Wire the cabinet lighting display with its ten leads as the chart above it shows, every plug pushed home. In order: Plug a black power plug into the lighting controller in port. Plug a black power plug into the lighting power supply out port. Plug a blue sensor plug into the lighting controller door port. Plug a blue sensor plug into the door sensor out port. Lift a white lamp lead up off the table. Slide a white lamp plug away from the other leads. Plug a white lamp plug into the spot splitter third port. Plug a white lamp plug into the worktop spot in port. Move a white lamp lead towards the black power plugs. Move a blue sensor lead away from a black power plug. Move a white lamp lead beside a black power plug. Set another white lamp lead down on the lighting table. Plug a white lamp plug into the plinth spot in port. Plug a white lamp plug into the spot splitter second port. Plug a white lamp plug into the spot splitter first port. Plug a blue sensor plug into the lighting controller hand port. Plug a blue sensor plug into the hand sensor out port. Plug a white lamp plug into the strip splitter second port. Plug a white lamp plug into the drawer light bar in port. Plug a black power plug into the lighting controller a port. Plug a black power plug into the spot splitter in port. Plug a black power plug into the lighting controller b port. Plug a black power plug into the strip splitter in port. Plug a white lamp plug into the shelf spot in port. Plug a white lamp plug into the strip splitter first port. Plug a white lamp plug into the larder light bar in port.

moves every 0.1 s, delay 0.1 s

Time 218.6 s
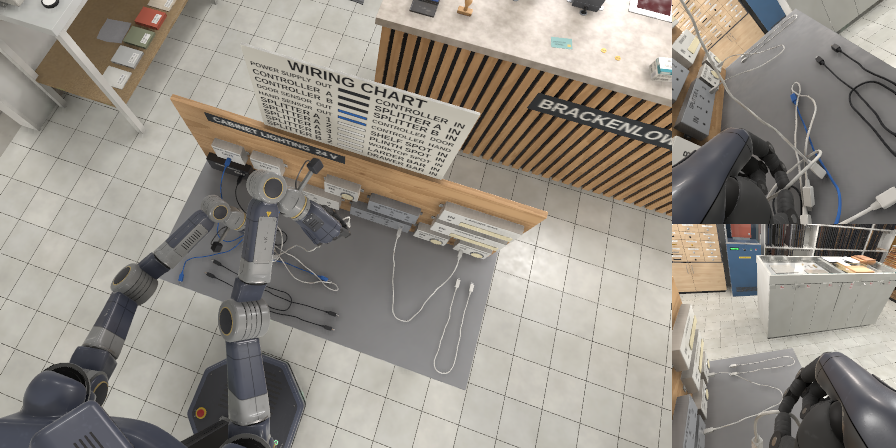C572 R500741328541586529558500418000t518538606i519550608m507545563r490543556l478542551e444734268 L437829340500600500403500525000t518463607i520449608m506455563r490457556l478458551e357783297

hold
hold
hold
hold
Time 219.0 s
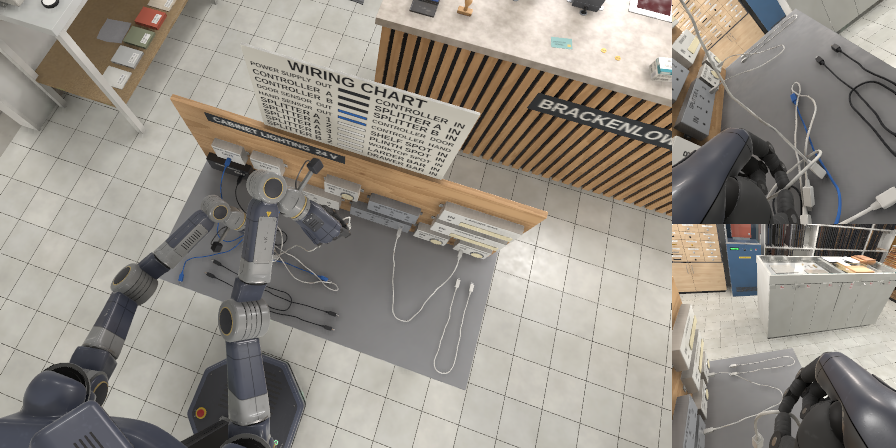C572 R500741328541586529558500418000t518538606i519550608m507545563r490543556l478542551e444734268 L437829340500600500403500525000t518463607i520449608m506455563r490457556l478458551e357783297

hold
hold
hold
hold
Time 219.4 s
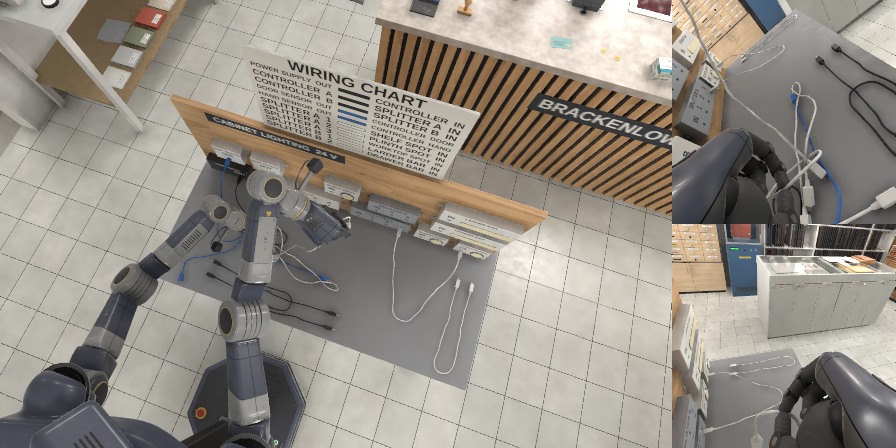C572 R500741328541586529558500418000t518538606i519550608m507545563r490543556l478542551e444734268 L437829340500600500403500525000t518463607i520449608m506455563r490457556l478458551e357783297

hold
hold
hold
hold
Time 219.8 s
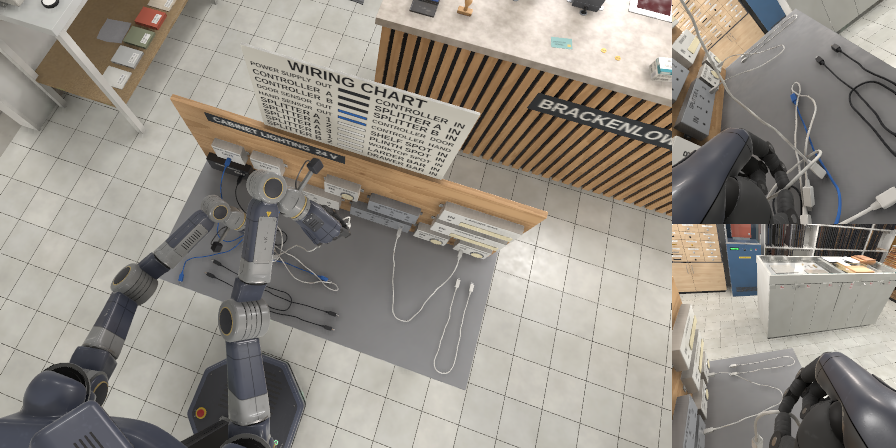C572 R500741328541586529558500418000t518538606i519550608m507545563r490543556l478542551e444734268 L437829340500600500403500525000t518463607i520449608m506455563r490457556l478458551e357783297

L499511500
L499523502
L499527502
R501499497 L499524502
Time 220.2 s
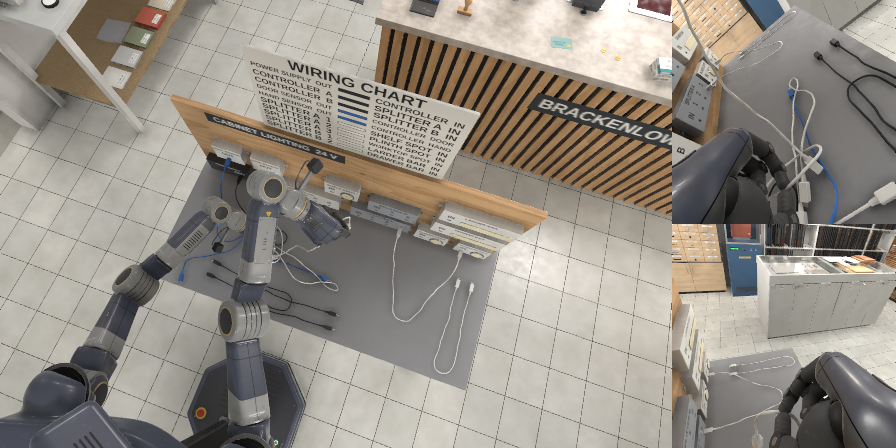C572 R500741328541586529558500418000t518538606i519550608m507545563r490543556l478542551e444734268 L436836341500600499403500525000t518463607i520449608m506455563r490457556l478458551e359785295

R506496496 L499514501
R512493496
R520492495
R526492494 L499499498501500500500
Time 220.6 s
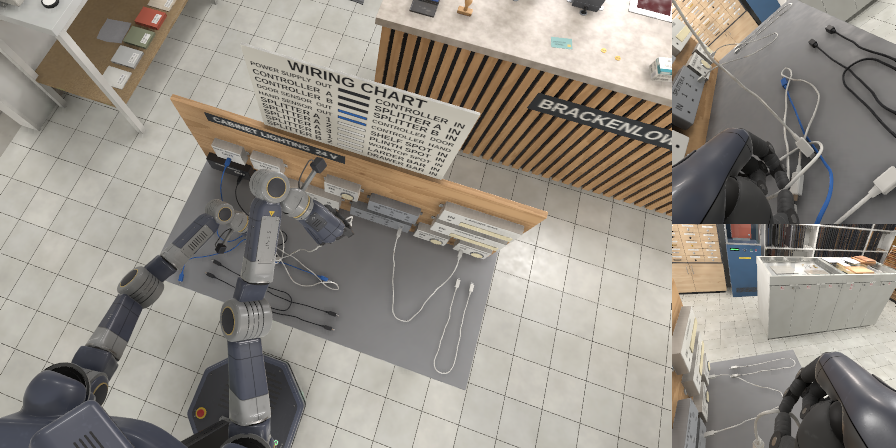C572 R504740327541586529558500418000t518538606i519550608m507545563r490543556l478542551e449731268 L436841342500600500403500525000t518463607i520449608m506455563r490457556l478458551e361785295

R531495493
R533498492500500500500
R534500492
R534502491
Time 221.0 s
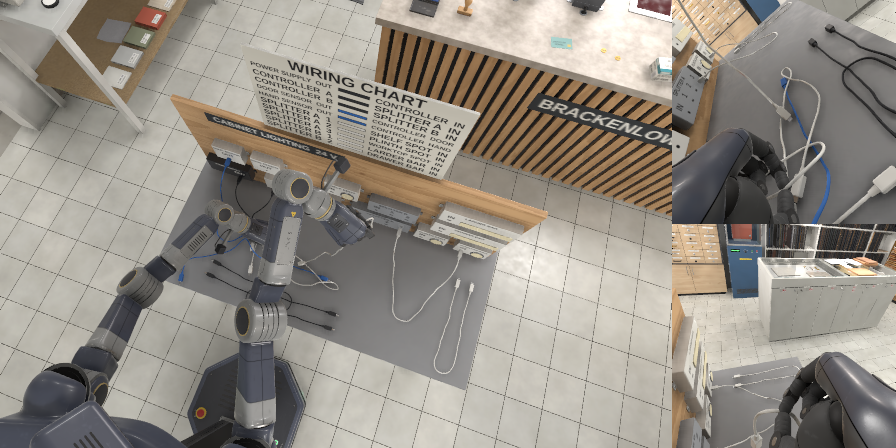C572 R518738325541587529558500418000t518538606i519550608m507545563r490543556l478542551e458728267 L436841342500600500403500525000t518463607i520449608m506455563r490457556l478458551e360786295

R532504490
R530505490
R526505490
R520504491
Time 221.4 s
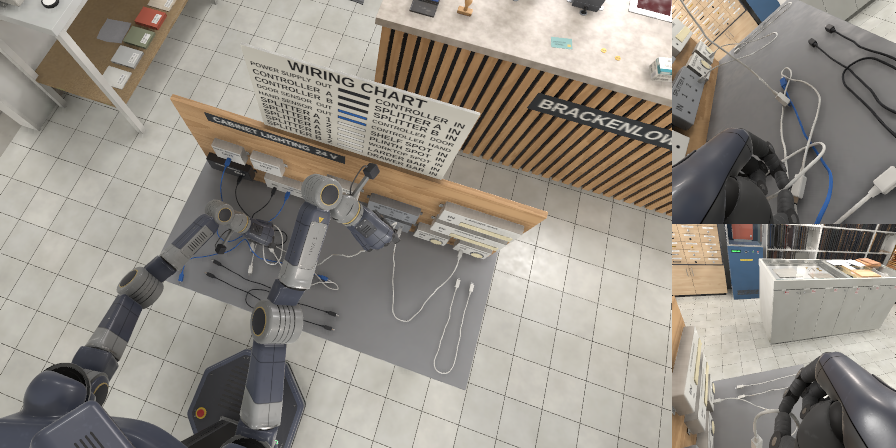C572 R532740322541587529558500418000t518538606i519550608m507545563r490543556l478542551e465730266 L436841342500600500403500525000t518463607i520449608m506455563r490457556l478458551e360786295

R511502494
hold
hold
hold
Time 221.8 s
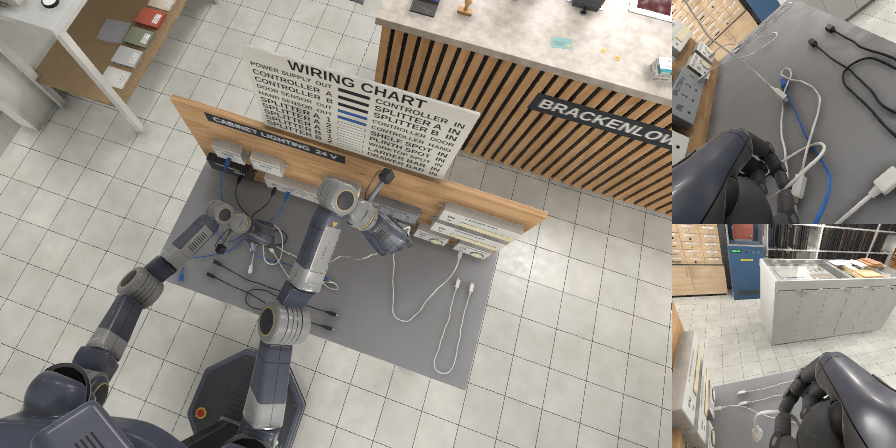C572 R537741321541587529558500418000t518538606i519550608m507545563r490543556l478542551e467731266 L436841342500600500403500525000t518463607i520449608m506455563r490457556l478458551e360786295

hold
hold
R498500497
hold
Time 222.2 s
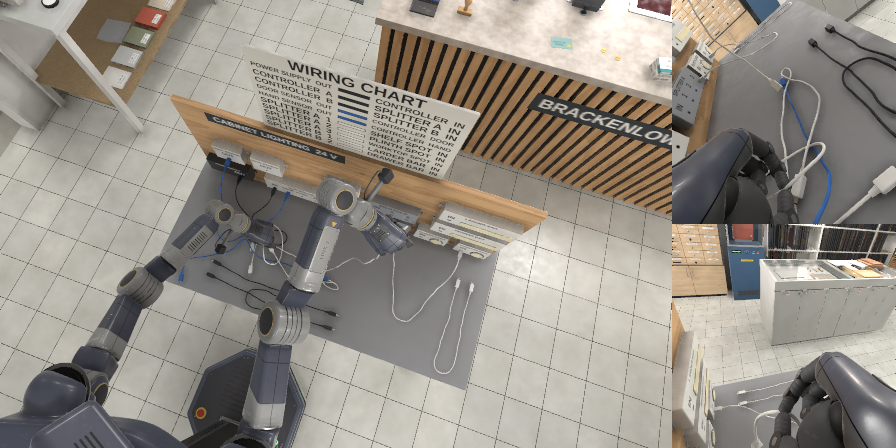C572 R537741321541587529558500418000t518538606i519550608m507545563r490543556l478542551e467731266 L436841342500600500403500525000t518463607i520449608m506455563r490457556l478458551e360786295

hold
R498500496
hold
hold
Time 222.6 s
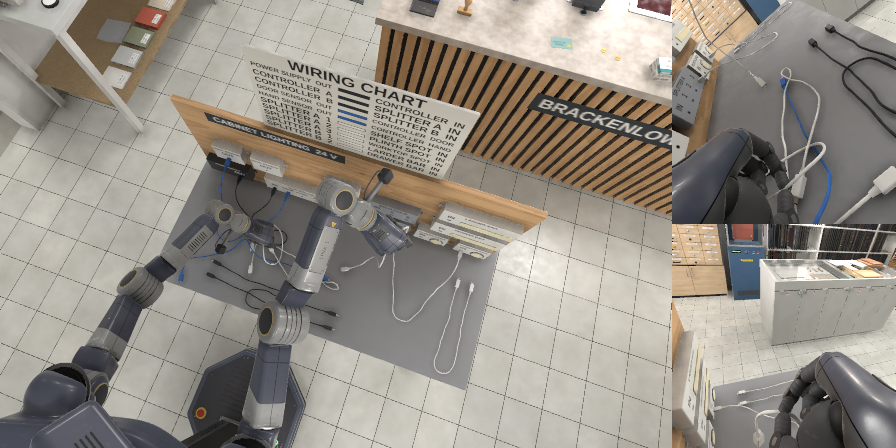C572 R536741321541587529558500418000t518538606i519550608m507545563r490543556l478542551e466732266 L436841342500600500403500525000t518463607i520449608m506455563r490457556l478458551e360786295

hold
hold
hold
hold
